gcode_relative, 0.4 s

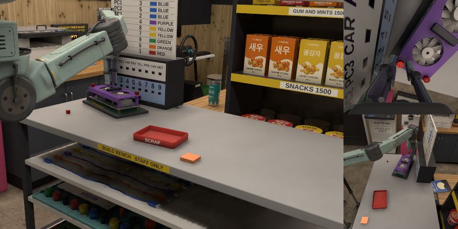R 784 341 92, 4 1 -100, -90 -43 -4, 21. Base. Camera -123 -876 400, 69 66 -29, 70 -72 4

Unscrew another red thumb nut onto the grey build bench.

G91 G1 X-0.2 Y0.5 Z0.6 A1.8 B0.5 C-39.2 S7.5
